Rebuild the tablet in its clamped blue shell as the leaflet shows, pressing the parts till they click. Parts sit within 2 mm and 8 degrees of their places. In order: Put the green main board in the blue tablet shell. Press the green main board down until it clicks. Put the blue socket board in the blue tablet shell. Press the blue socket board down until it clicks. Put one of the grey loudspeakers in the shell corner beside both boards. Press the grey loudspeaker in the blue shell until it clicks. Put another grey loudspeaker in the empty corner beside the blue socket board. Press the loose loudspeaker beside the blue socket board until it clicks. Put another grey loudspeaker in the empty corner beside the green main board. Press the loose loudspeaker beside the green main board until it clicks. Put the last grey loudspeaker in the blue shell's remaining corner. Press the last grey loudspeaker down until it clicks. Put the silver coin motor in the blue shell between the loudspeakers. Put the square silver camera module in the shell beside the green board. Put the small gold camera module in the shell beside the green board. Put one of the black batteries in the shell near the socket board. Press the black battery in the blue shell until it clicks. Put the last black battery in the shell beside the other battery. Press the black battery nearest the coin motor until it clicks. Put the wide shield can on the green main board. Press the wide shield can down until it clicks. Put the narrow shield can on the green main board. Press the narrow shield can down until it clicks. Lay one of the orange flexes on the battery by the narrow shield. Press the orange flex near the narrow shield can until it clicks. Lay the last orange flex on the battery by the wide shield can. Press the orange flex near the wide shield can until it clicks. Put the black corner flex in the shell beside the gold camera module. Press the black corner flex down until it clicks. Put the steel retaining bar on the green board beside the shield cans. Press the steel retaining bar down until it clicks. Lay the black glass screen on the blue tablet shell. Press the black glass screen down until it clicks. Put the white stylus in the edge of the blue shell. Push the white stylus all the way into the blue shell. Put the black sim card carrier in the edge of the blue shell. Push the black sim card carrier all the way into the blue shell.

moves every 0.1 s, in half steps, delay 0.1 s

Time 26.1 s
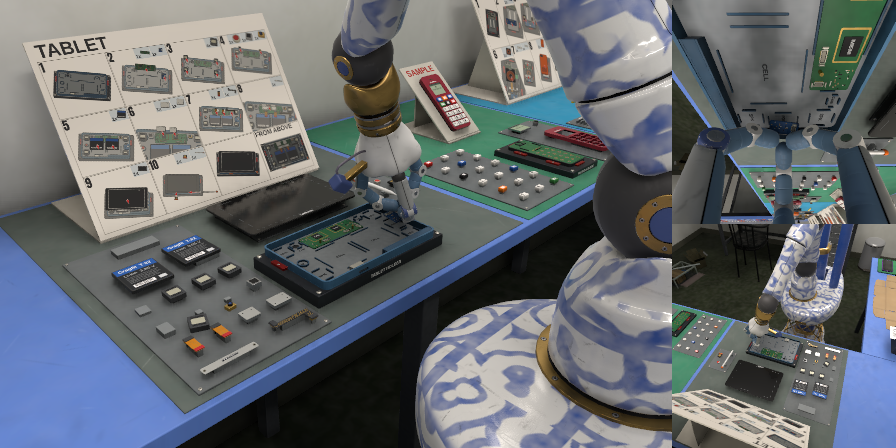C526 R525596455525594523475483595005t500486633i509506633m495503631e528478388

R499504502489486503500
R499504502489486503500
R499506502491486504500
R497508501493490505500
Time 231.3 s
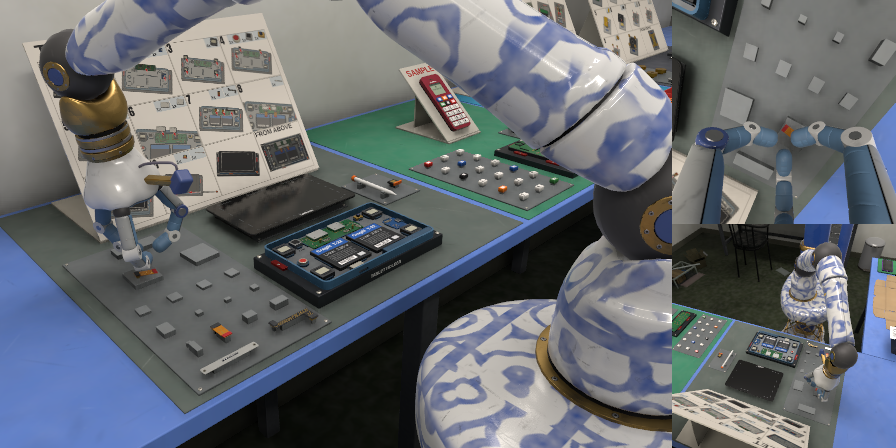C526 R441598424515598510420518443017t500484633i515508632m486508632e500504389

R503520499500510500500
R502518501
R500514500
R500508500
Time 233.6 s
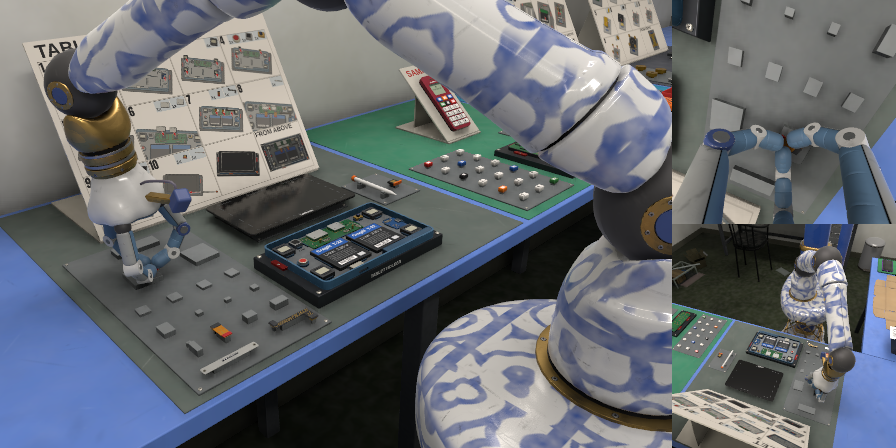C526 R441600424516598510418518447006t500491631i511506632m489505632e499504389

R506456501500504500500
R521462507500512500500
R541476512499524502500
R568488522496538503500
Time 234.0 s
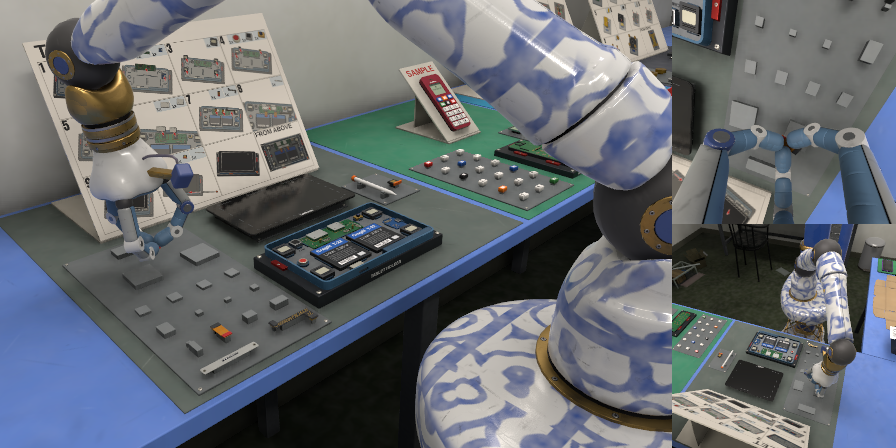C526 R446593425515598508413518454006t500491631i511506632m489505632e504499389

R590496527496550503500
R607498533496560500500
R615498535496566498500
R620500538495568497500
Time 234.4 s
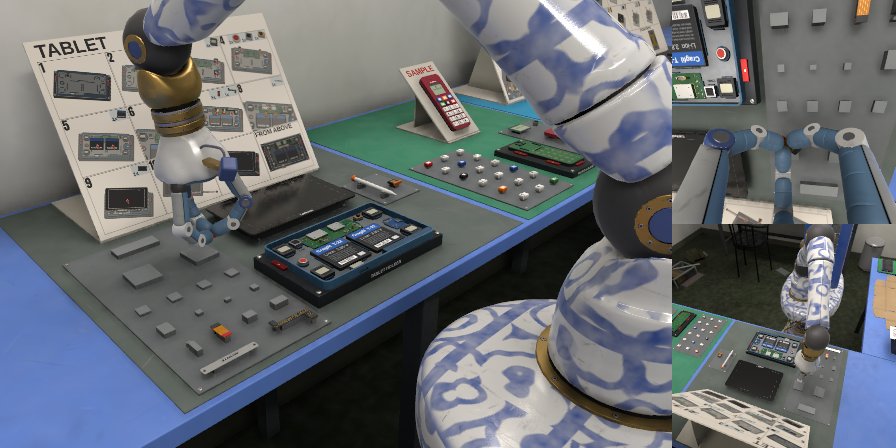C526 R467593431515599500401515493006t500491631i511506632m490505632e514489391

R620500538496568495500
R618500537497566494500e537476511
R614500537497564494500e531482510
R600500532496558491500e527488514
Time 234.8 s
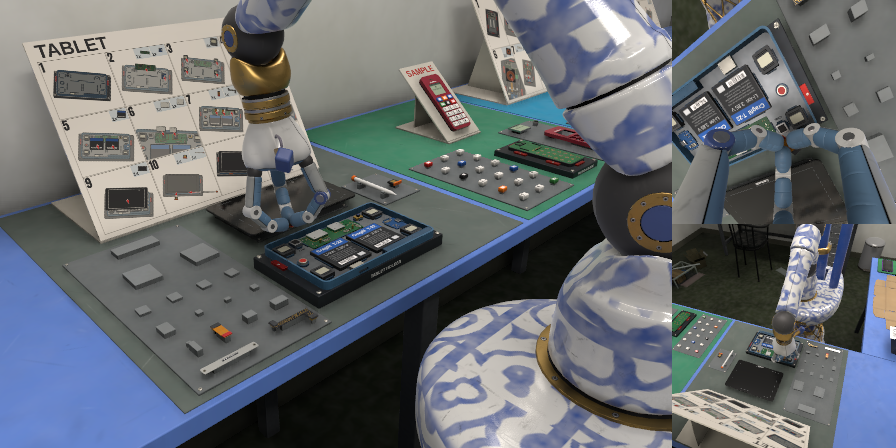C526 R491593438515598490410518539006t500491631i511506632m490505632e523483393

R587500528496550491500e523494517
R568500522497538492500
R551502515498526495500
R529508509499516497500
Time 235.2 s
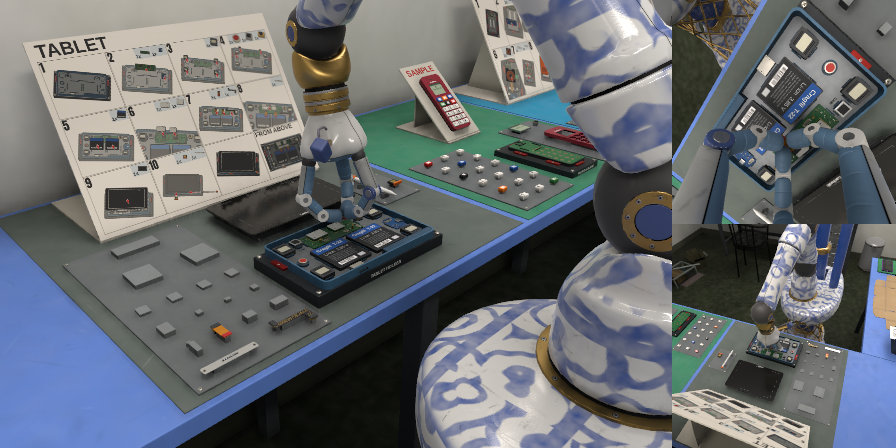C526 R507593443516597483426523563006t500491631i511506632m490505632e527482396

R512514504499506497500
hold
R500504500
hold
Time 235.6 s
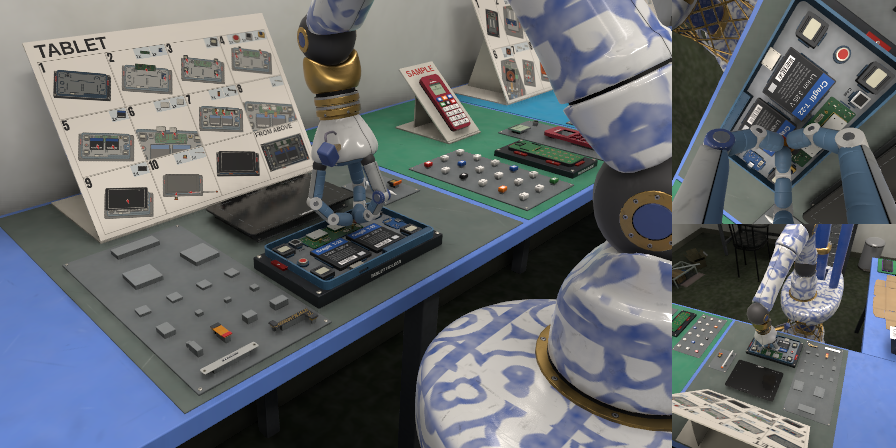C526 R508595443516597482428524565006t500491631i511506632m490505632e526483397

hold
R500502500504500505500
R501504498509500509500
R501504498511498513500
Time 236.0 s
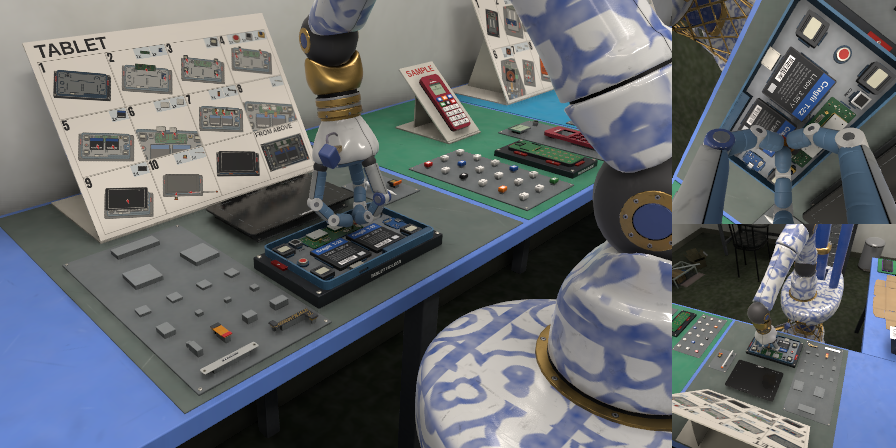C526 R508595443513598485427520565006t500491631i511506632m490505632e528482396

R499506497513498514500
R501506498511498513500
R501508498511498510500
R501510498
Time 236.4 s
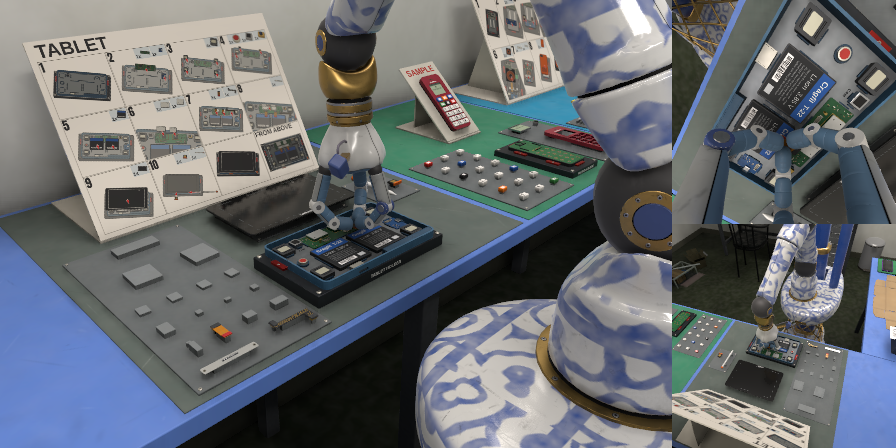C526 R508597443505600494425508565006t500491631i511506632m490505632e531479394

R499510497503500504500
Rt500498501i499500499m501501499
Rt500494502i502502500m498503500
Rt500492501i504503500m495504500
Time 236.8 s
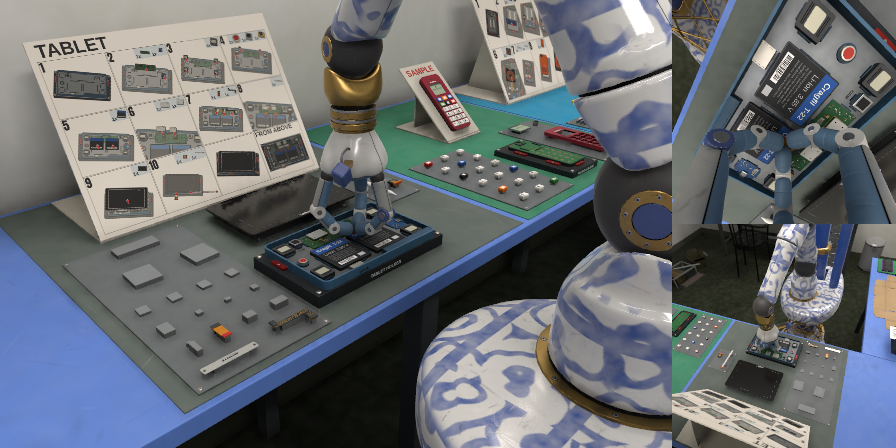C526 R508598443503600495425506565007t500489631i511506632m489506632e532479394

Rt500492501i505503500
Ri504502501m495503501
Rm498501501
Rm499500500
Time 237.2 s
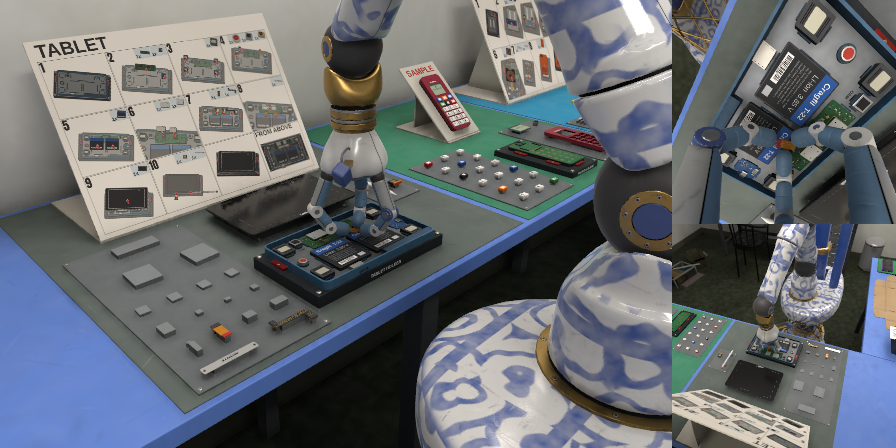C526 R508598443503600495425506565020t500482633i516509633m484509633e532479394

Rt500500501
hold
Rt500501500
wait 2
R500496500
R500494500
R500488500
R499482502
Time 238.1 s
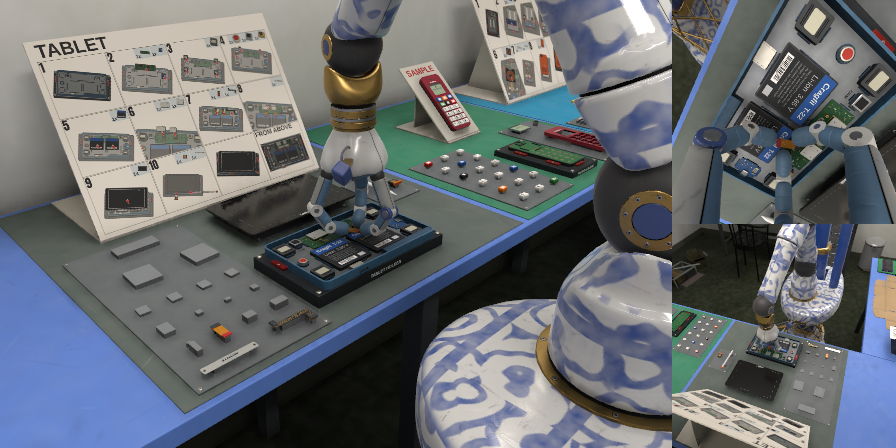C526 R508598443503600495425506565020t500482632i516509633m484509633e532478393

R499478502502500501500
R496480503504500502500t500497500i502501500m498502500
R492482507506500505500t500491500i507504500m493504500
R487484511507500508500t500486501i512507500m488507500
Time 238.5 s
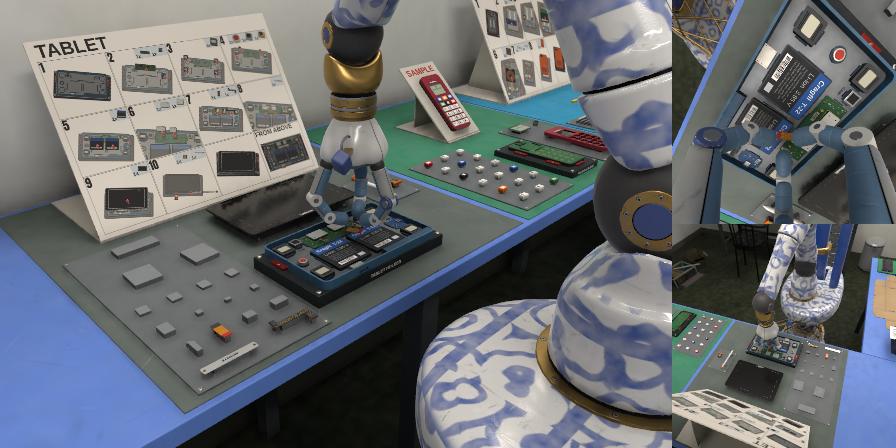C526 R507593443502600497425504566022t500481632i516509633m483509632e534476391

R485486515510500512500t500485505i515509507m485509507
R484488517511500513500t500485511i516509512m485509512
R483490516511500513500i511506510
R483492516512500511500
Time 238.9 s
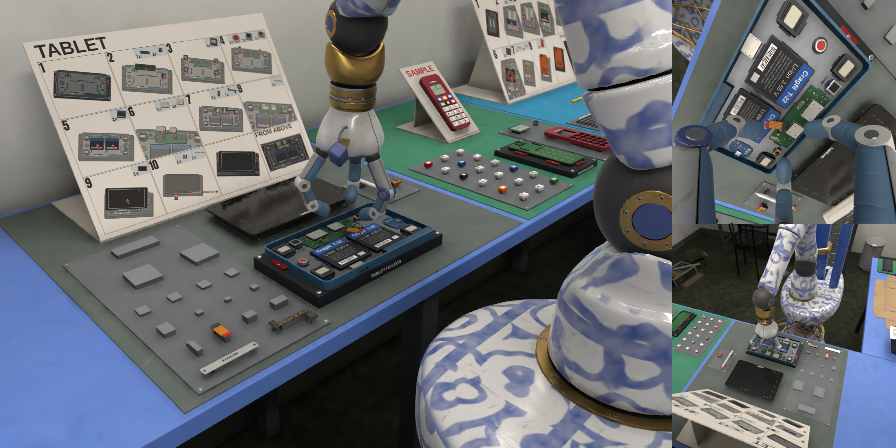C526 R504591447494600503425493565060t500463640i533519641m467519641e537475390

R484490517512500511500
R485490515510500512500
R487492511509500509500
R491494509507500508500t500498500
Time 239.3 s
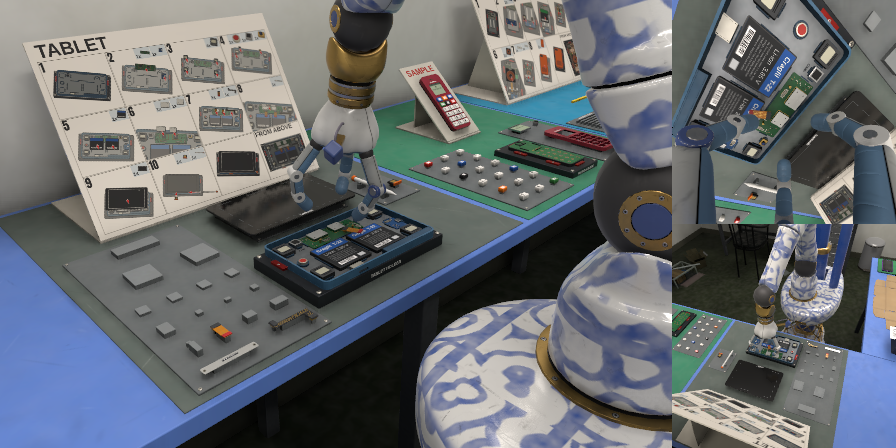C526 R500589450486598511426482564067t500460644i536521644m464521644e539474389

R493496505506500505500
R495498504
R496498503
hold
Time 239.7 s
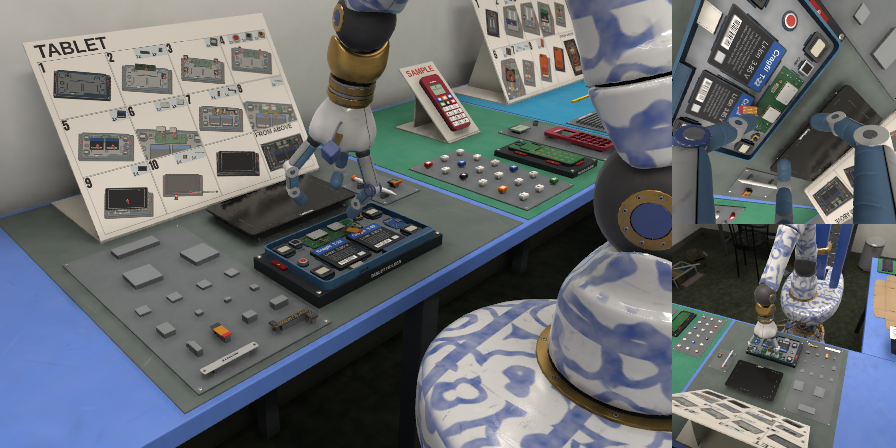C526 R499588451484598515426478564068t500458644i536521644m464521644e539474389

hold
hold
R509502496499502493500
R521504491497502485500
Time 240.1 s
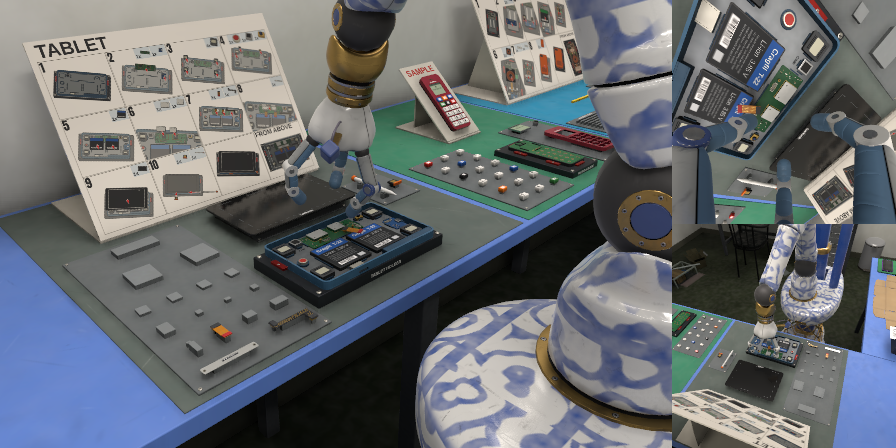C526 R500588451485598514426479564068t500458644i536521644m464521644e539474388

R528506485494500477500
R533506484494502472500
R535506480494502468500
R535506480494502468500
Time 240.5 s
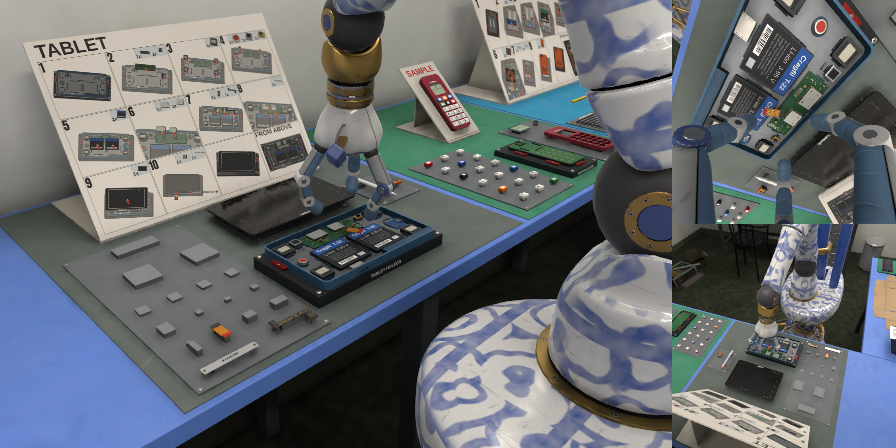C526 R507590448504599511424496565068t500458644i536521644m464521644e535475387

R532508485495502470500
R526510489497502476500
R515514492497500485500
R507518495
